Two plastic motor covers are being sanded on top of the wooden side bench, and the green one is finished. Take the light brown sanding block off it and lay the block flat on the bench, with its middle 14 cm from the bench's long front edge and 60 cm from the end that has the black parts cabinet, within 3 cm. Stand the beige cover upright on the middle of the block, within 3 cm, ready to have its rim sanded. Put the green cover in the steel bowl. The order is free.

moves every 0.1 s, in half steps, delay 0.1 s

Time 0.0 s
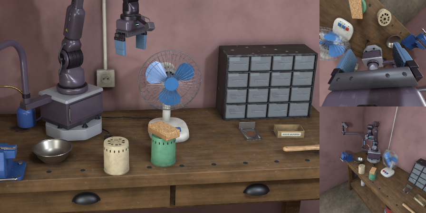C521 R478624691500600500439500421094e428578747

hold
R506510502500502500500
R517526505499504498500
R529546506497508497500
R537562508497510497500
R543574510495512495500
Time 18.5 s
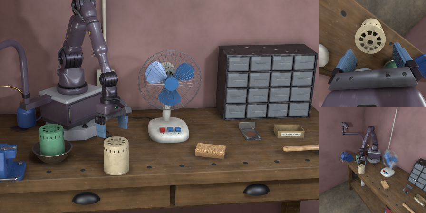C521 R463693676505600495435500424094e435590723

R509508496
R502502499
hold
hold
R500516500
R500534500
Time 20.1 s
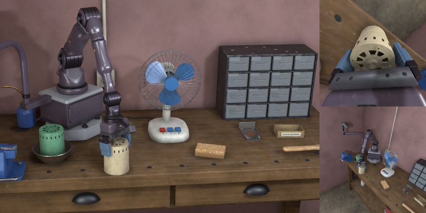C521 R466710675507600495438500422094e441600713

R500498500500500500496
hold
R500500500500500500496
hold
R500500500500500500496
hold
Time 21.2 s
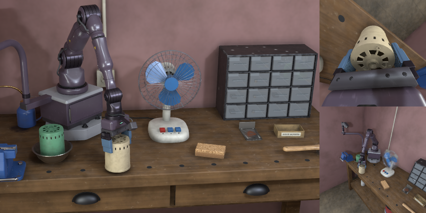C521 R468707676507600495438500421086e441598716

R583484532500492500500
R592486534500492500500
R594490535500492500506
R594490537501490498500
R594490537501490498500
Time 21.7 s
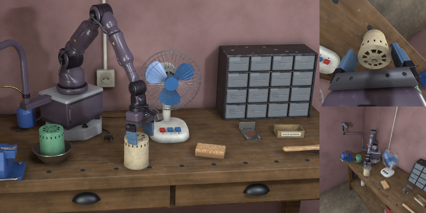C521 R487703683507600495443500418088e451598723

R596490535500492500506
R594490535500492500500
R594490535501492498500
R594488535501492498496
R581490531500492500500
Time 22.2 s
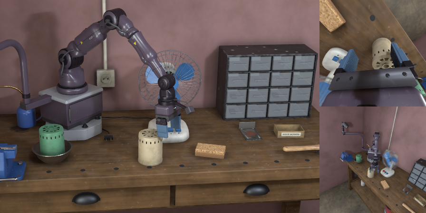C521 R513700693507600496450500413084e463604728

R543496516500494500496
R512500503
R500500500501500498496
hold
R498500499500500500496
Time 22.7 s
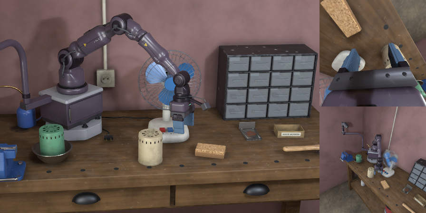C521 R527699698508600496455500411073e468609730

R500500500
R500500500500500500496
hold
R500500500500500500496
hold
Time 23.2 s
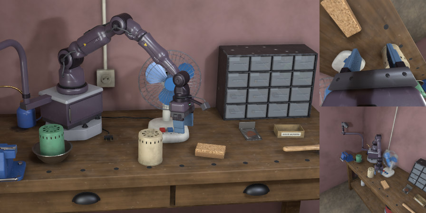C521 R526699698508600497454500411065e468609730

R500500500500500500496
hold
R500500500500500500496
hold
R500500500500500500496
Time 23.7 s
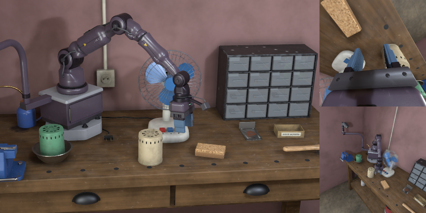C521 R526699698508600496454500411053e468609730

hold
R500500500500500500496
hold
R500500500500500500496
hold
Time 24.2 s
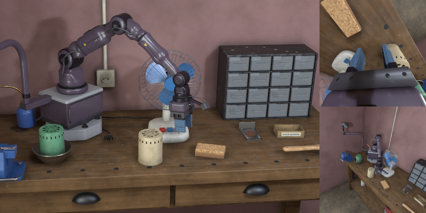C521 R526699698508600496454500411045e468609730

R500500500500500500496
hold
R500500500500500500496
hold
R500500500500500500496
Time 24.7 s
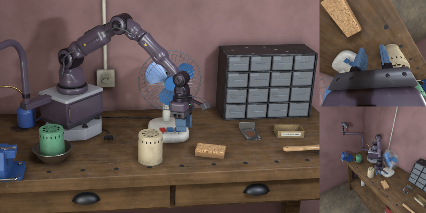C521 R526699698508600496454500411033e468609730

hold
R496498499500500500540
R480494497500502500540
R460490493500506500540
R443484488500510500533
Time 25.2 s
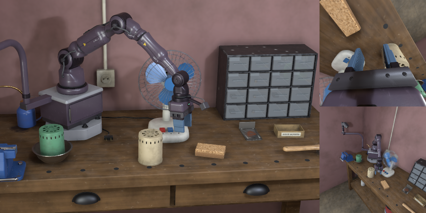C521 R525698698508600496454500411061e467607730

R429482486500512500500
R418484487500512500500
R416486489500514500500
R427492492499514502500
R443498496499512502500
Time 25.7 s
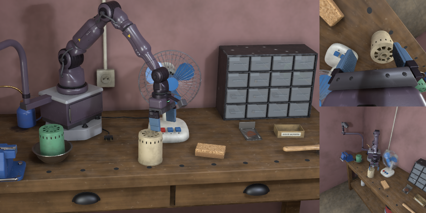C521 R505694695508600495444500417094e456596731

R461504497500508500500
R478506498500506500500
R490504499
hold
hold
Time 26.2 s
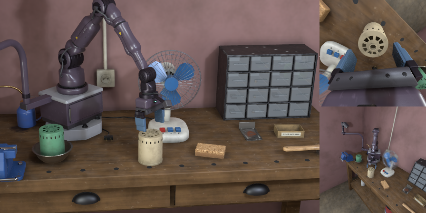C521 R496695694507600495438500421094e452593731

R501516498
R501534498
R500548500
R500552500
R500546500
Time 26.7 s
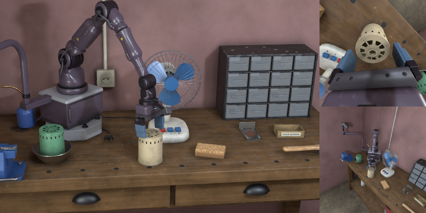C521 R496702694507600495439500421094e454596729

R500536500
R500526500
R500518500
R500508500
hold
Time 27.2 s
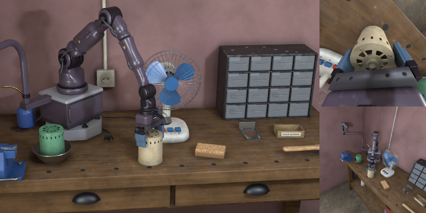C521 R496710694507600495439500421094e458601726

R500500500
hold
R500500500500500500496
hold
R500500500500500500496
hold
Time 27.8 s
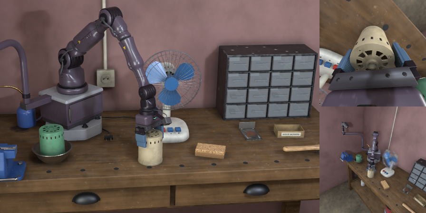C521 R496710694507600495439500421086e458602726

R500500500500500500496
hold
R500498500
R504486501
R512474503500498500500
R533472509500496500500
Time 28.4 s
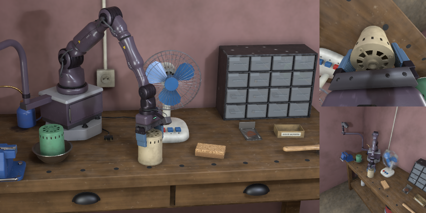C521 R496709694507600495439500421086e458601726

R556476516500492500500
R577478522500490500500
R589480525500488500500
R594482527500488500500
R595482525501488498500
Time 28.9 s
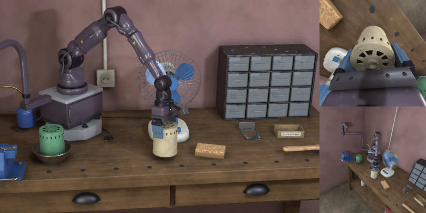C521 R512703698507600495445500417086e463603731

R595482525499488498500
R595484523498486499500
R593484522500486500500
R590484519501488498500
R579486516501488498500
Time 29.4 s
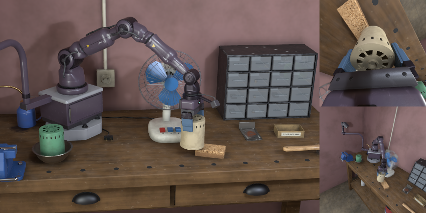C521 R538698705507600496455500411086e474614734

R561492511501490498500
R543498508499492498500
R528500504498494499500
R514500502500496500500
hold
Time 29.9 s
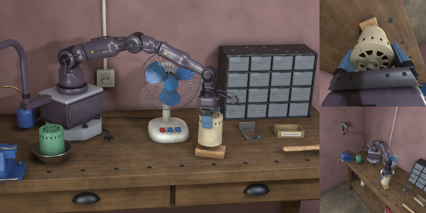C521 R553697708508600496463500407086e481628735

hold
hold
R500510500
R500522500
R500526500
R500522500
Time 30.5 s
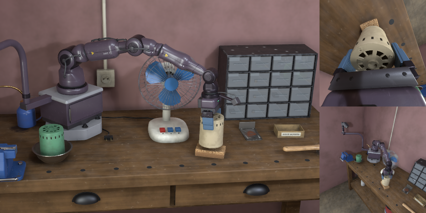C521 R553699708508600497464500407086e482630735

R500514500
R500508500
R500504500
hold
hold
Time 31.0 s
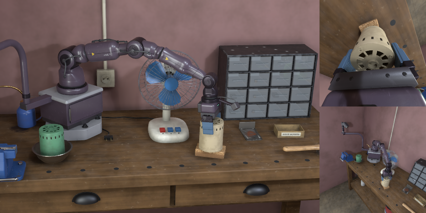C521 R553703708508600497464500407086e482632735

R500500500500500500510
hold
hold
hold
R498492499
R498476499
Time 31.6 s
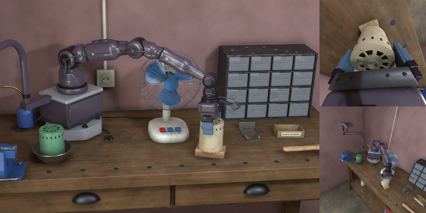C521 R553703708508600497464500407094e482632735

R500458500
R502442501
R493432504
R474430509
R463440514
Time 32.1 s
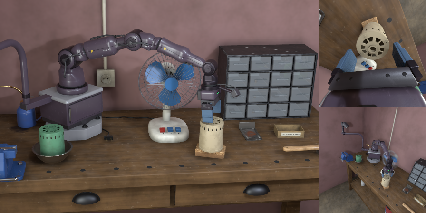C521 R553691708508600497464500407094e480625736

R460456516
R465472513
R474482509
R484490506
hold
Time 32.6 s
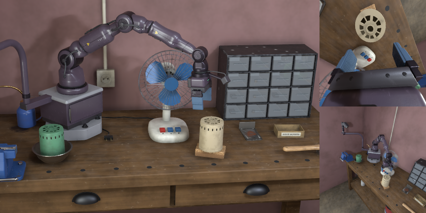C521 R543679712508600497464500407094e472609738

hold
hold
hold
hold
hold
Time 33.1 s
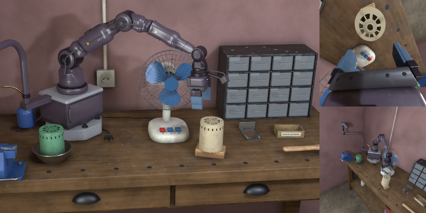C521 R543679712508600497464500407094e471608739

hold
hold
hold
hold
hold
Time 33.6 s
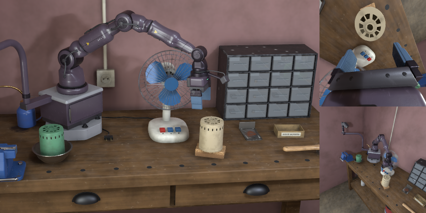C521 R543679712508600497464500407094e471608739

done
